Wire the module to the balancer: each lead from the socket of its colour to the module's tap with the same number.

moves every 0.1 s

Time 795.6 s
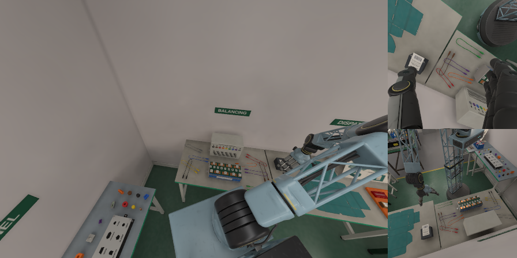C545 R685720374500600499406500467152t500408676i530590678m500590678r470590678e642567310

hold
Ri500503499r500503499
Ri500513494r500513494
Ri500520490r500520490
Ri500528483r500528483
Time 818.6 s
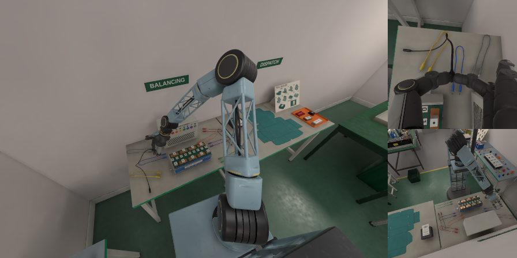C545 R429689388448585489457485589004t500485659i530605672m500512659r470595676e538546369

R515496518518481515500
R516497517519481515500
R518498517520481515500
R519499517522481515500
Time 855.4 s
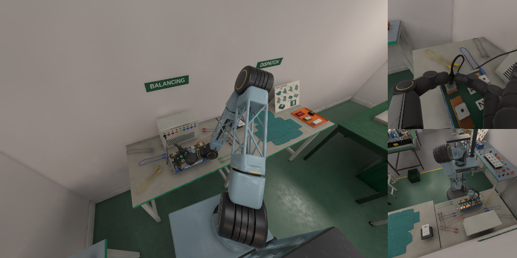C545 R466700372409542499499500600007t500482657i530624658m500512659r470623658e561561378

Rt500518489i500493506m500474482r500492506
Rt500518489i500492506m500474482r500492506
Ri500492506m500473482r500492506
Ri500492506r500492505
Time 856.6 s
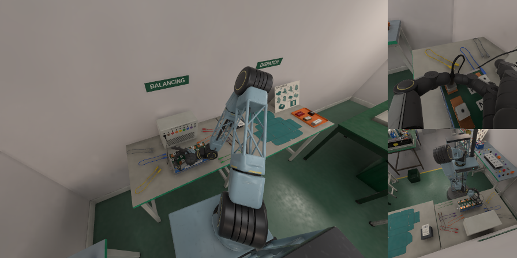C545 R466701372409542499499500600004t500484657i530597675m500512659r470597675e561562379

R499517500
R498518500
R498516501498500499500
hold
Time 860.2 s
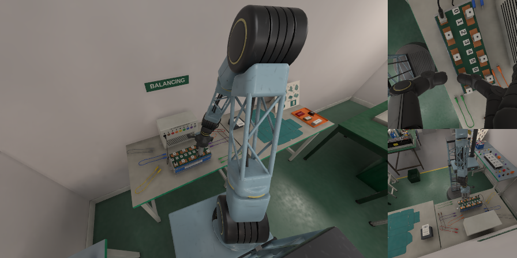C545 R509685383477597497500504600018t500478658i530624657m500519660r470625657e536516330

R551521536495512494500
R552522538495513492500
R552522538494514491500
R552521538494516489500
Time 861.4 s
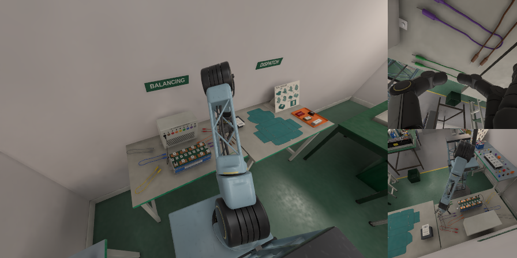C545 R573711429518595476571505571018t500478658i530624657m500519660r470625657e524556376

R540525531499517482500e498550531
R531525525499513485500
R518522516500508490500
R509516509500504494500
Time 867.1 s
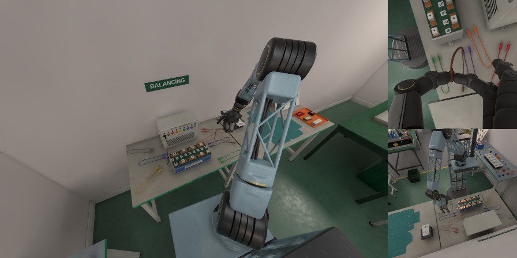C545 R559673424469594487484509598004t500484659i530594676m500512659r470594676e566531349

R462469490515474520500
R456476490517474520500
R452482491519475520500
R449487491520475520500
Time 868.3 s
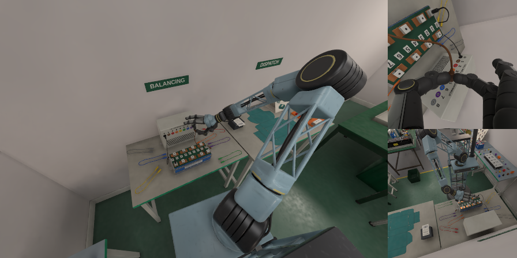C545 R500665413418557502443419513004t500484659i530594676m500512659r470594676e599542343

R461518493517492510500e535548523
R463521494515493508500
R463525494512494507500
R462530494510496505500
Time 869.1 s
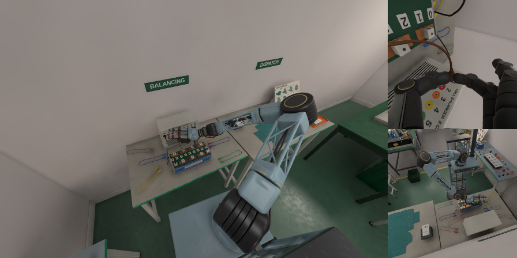C545 R468687409409542504458411481004t500484659i530594676m500512659r470594676e614588366

R467527506
R477518509
R485510510
R491504509
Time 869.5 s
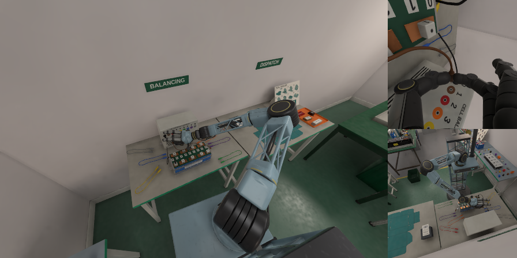C545 R458695412409542504458411481004t500484659i530594676m500512659r470594676e609599374

R495501507t500516489i500498501m500478486r500498501
Rt500513491i500494502m500483490r500495503
Rt500509493i500495502m500487493
Ri500499500r500499501
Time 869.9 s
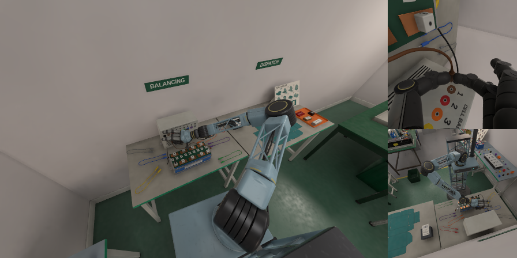C545 R457695414410542505458412481004t500484659i530590678m500512660r470591678e607600376

Ri500503499r500502499
hold
R499500502
R497499506i500502499r500502499
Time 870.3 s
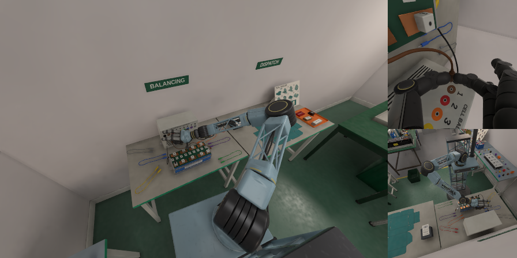C545 R457695414410542505458412481005t500484658i530593677m500512660r470592677e607600376

R494499512
R491499517
R490499519
R491499517500500499500
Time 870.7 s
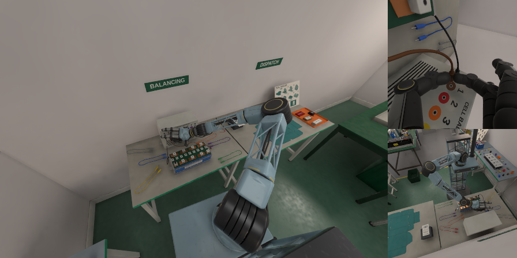C545 R454695420410542504458411481005t500484658i530594676m500512660r470593677e602598379

R494499514
R496500510
R498500507
Rt500511493m500485491r500501500e494497502
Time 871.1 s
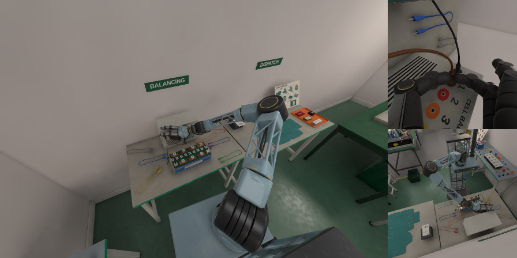C545 R452695424410543504457412481005t500484658i530594676m500512660r470593677e598597380

R499500501t500513492i500501500m500482489
Rt500514490m500479486
Rt500516489m500476484
Rt500518488m500473481
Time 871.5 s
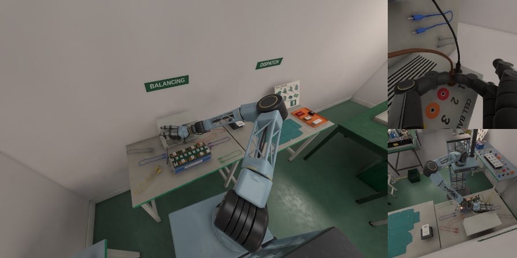C545 R452695425410543505457412481004t500484658i530595676m500512660r470595677e597596381

R499500501t500516489i500497501m500477484r500498501
R498500503t500515490i500498501m500478485
R497500505t500517488m500475483r500499500
R496500507t500519487m500473480
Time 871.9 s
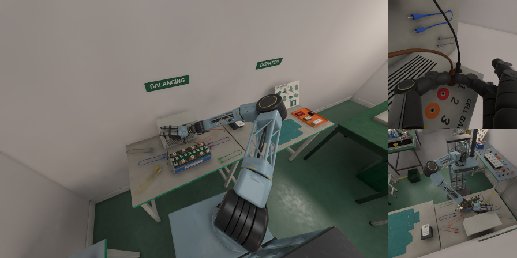C545 R451695425410543505457412481004t500484659i530593677m500512660r470593677e596596381

R495500508i500501499r500501499
R495500508
R495500507
R496500505
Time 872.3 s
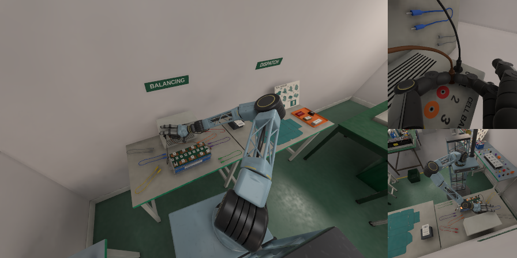C545 R450695427410543504457412481004t500484659i530594676m500512660r470594676e594596382

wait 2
Rt500513492m500481488
R497500503t500503499m500495498
R497500502t500499500m500500501
Rm500501500
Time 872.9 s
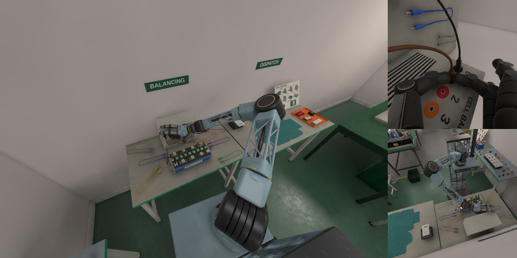C545 R450695428410543505457412481005t500484659i530594676m500511660r470594676e595596382

R498501499t500499500
R500500498t500498500m500502500
R504498497t500495500i500502499m500505500r500502499
R509495498t500493500i500513493m500508500r500514493
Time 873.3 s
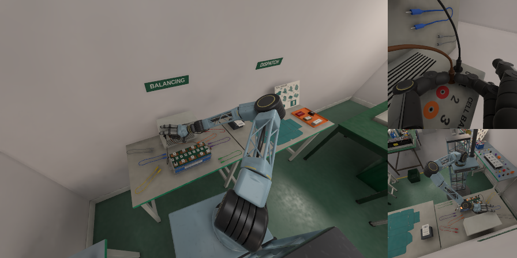C545 R451694427410543505457412481009t500481659i530595676m500514660r470594676e595596382

R518490497499500500500t500495499i500517491r500520489
R525485496498501498500t500498499i500521487m500504500r500520488
R532482491495502494500i500517489r500517488e507457479
R535482487492504490500t500501500i500513491r500512491e502446475
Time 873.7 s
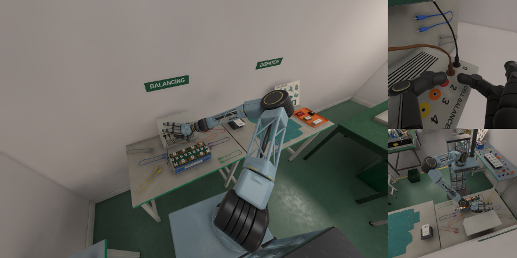C545 R460689425411546505454413484020t500477657i530616663m500520660r470616664e599586376

R535486483489507487500i500508494e493440473
R534491482487508485500r500504497e482437474
R533495482486509483500e472437475
R535496483485511483500i500501499e467438474
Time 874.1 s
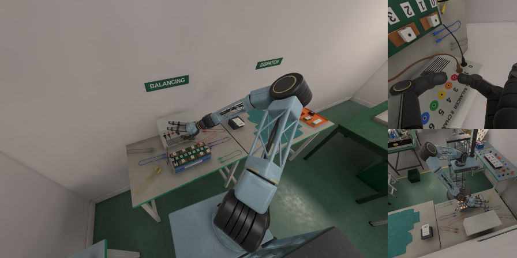C545 R474686418423563505437422504019t500478658i530624658m500520660r470624657e594562365

R537498484485513482500e463442474
R542500484483516482500r500501499e460447473
R545503485482519481500e455451475
R551507487481523482500e452458478
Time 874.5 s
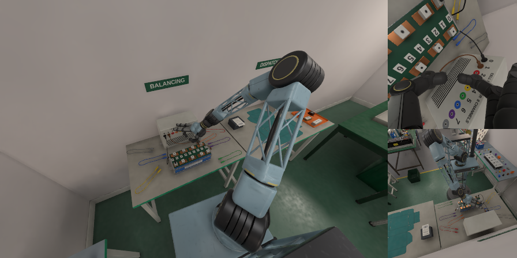C545 R491686412441581503425444535019t500478658i530623658m500520660r470623658e581542355

R554509490481525484500i500502498r500502498e452466483
R556514495481528487500e463480492
R556518500481530491500e476493500
R556523505481531495500e493507510
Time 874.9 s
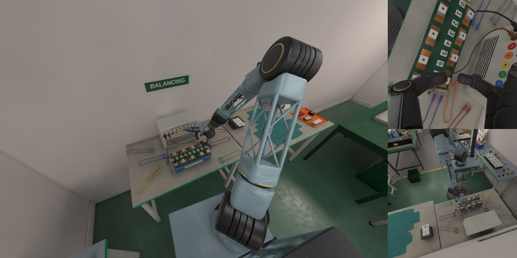C545 R513692409456590500439470573019t500478658i530623659m500520660r470623659e568533351

R555527510481531500500e508518518
R551531516481530504500e523530525
R546535521482529508500e533540529
R537537523484525510500e536546529
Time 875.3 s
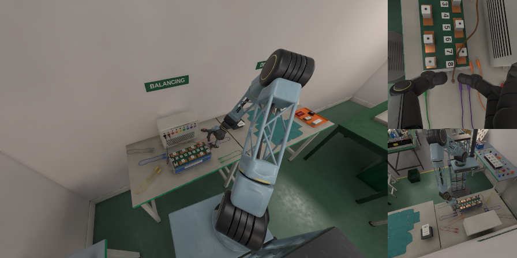C545 R534703415451587496476491597019t500478658i530623659m500520660r470623659e576544359

R527536522487520510500e533547527
R515531516491513508500e524539520
R506523510495508505500
R501512504
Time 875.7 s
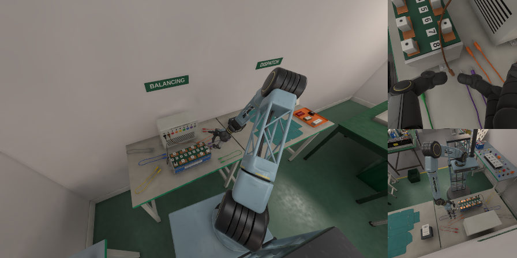C545 R541716421440580495497505600019t500478658i530623659m500520660r470623659e586560368

R500504501
hold
hold
hold
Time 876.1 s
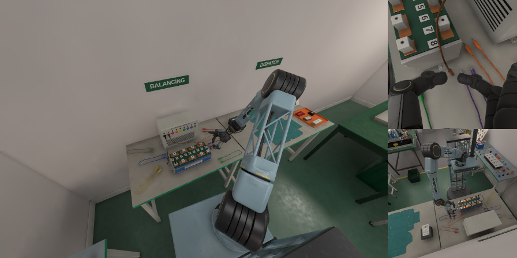C545 R541717422440580495498504600019t500478658i530623659m500520660r470623659e587561369

R500501500501494501500
R499502501501486502500
R497503503502476503500
R496504504502469503500
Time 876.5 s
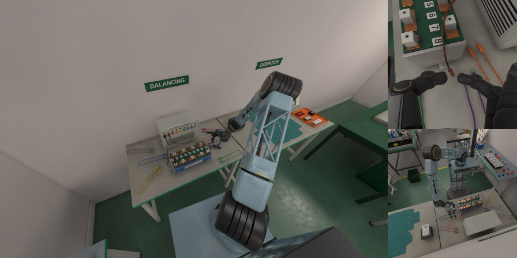C545 R541717422440579486481502598019t500478658i530623659m500520660r470623659e586565372

R495504503502465504500
R495505503502466504500
R496504502502472503500
R497502501501479502500
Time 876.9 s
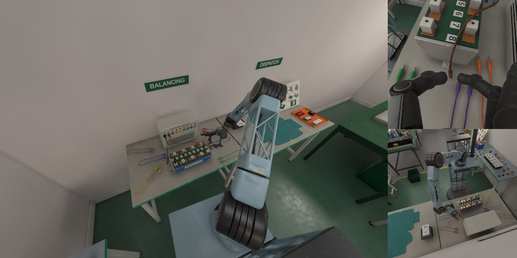C545 R539719423447576463440497580019t500478658i530623659m500520660r470623659e580574379

R499501501500489501500
R499501501500496500500
hold
hold
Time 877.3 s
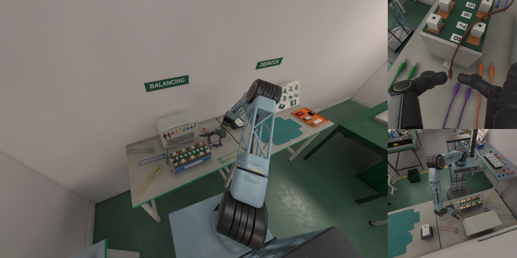C545 R539719423451576458432496573019t500478658i530623659m500520660r470623659e578576381

hold
R499506498
R497512496
R495519494
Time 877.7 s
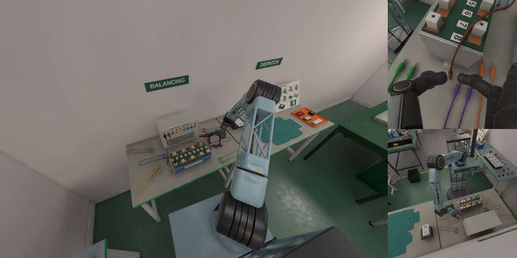C545 R539721422451576458432497573019t500478658i530623659m500520660r470623659e578577382

R494521494500501501500
R495520495
R496515496
R497509498
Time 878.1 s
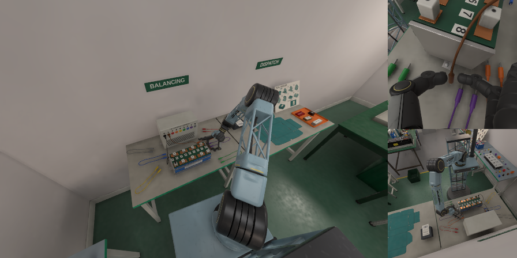C545 R536729420450576458433496574019t500478658i530623659m500520660r470623659e579582384

R497506498
R499503499
hold
hold
Rt500502500i500502498m500499500r500502498
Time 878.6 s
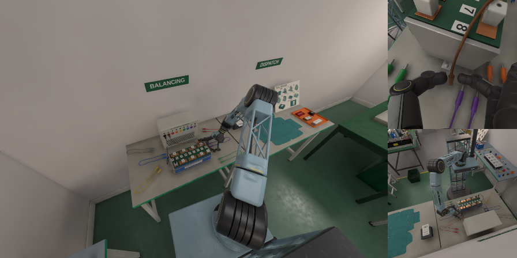C545 R536731420450576458433496574019t500478658i530623659m500520660r470623659e579583384

Rt500505500m500495500
hold
Rt500504500m500495500
Rt500504500m500495500
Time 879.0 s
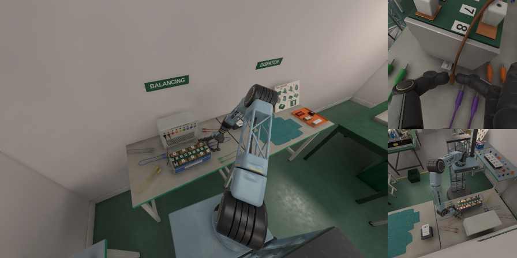C545 R536731420450576458433496574011t500482658i530622660m500516660r470622659e579583384

Rt500499500m500499500
Rt500505496i500501499m500489494r500501499
Rt500512491i500497502m500479486r500497502
Rt500517488i500494505m500473481r500493505
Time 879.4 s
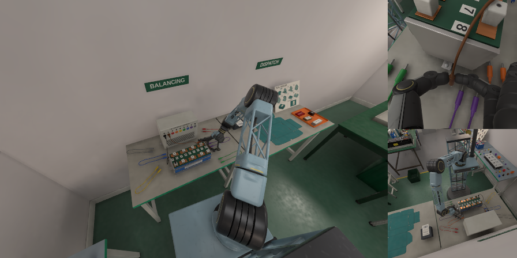C545 R536731420450576458433496574006t500483657i530620661m500513658r470620661e579583384

Rt500516490i500492506m500475483r500492506
Rt500517491i500494504m500474484r500495504
Ri500496503r500498501
Ri500499501r500499501
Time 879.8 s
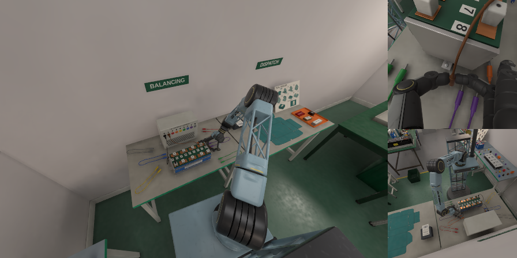C545 R536731420450576458433496574005t500484656i530607671m500513658r470610669e579583384

Rm500474483
R500498500
R500493500
R501484501499502500500
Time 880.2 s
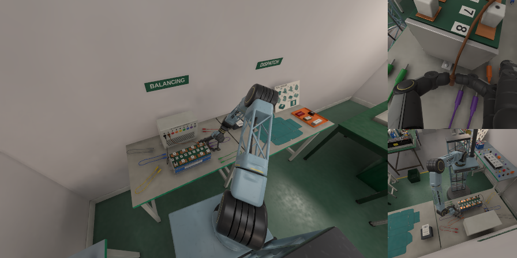C545 R536730420450576458433496574005t500485656i530608670m500513658r470608670e579582384

R502473502498505500500
R503464504497511502500
R503458505497518504500
R499456501497523507500
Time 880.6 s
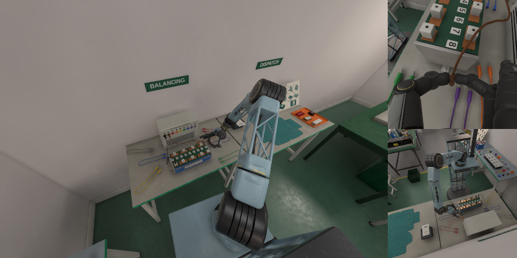C545 R537717421443573464444497583005t500485656i530608670m500513658r470608671e583573378

R492455495497524510500e527469469
R480458485498523513500e528472468
R469462476499520515500e528475467
R459468469499517514500
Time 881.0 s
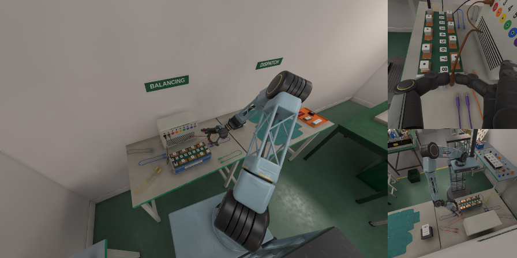C545 R529700417424562483473493596005t500485656i530609670m500513658r470608671e593561365

R452473466499513513500
R445478466498511511500
R442482467498509510500
R440485470497507508500
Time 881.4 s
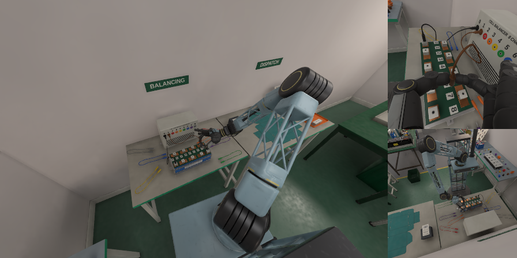C545 R508690404414550495490492599005t500485656i530609670m500513658r470608671e599556358

R438488473497506507500
R435491478496505505500e498511510
R433493482496504504500e494515516
R436496487497503502500e491519521
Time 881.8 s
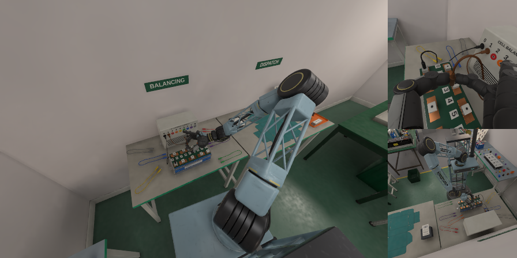C545 R482686396410544499498497600005t500485656i530609670m500513658r470608671e598560361

R443501491497502502500e494525523
R456507496498502501500e496529523
R470514498t500517490i500499500m500472482r500500499e499530520
R484516499
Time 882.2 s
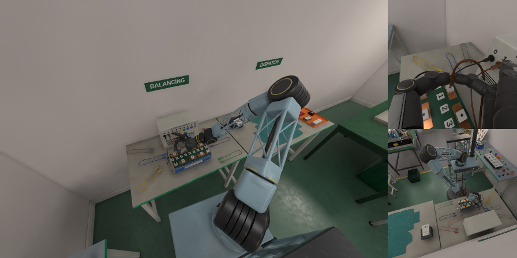C545 R464688393410543500500500600005t500485656i530608670m500513658r470607671e596570369

R494514499500500501500
R498509500i500495503
Ri500493504
hold
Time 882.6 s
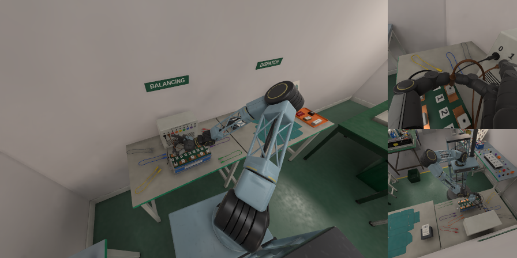C545 R462692393409542500500500600005t500485656i530604673m500513659r470602674e597576372

hold
R499504499i500497501
R497509499501500499500
R496513498i500497501
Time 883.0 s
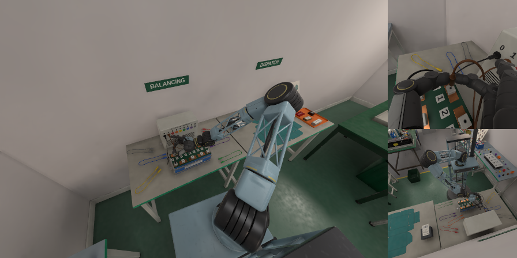C545 R462694393409542501501499600005t500485656i530598675m500513659r470602674e598578373

R496514498501500500500i500497501
R497513498501500500500
R499511500
R500508500
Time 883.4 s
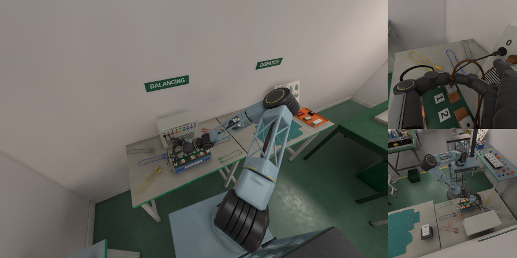C545 R461699393409543501501498600005t500485656i530596676m500513659r470602674e599585375

R500506500
hold
hold
hold
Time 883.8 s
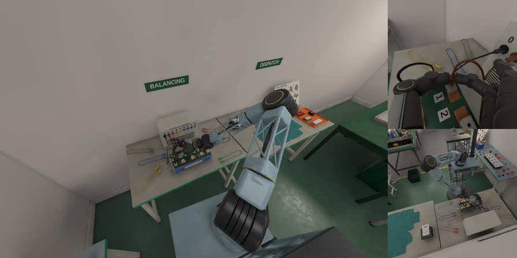C545 R461700393410543501501498600005t500485656i530596676m500513659r470602674e600586376

hold
R500503499
R500505499
R499508500
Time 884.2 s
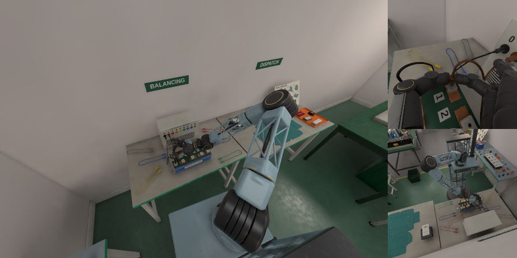C545 R461701393410543501501498600005t500485656i530596676m500513659r470602674e600587376

R499509500
R499509500
R500509500
hold
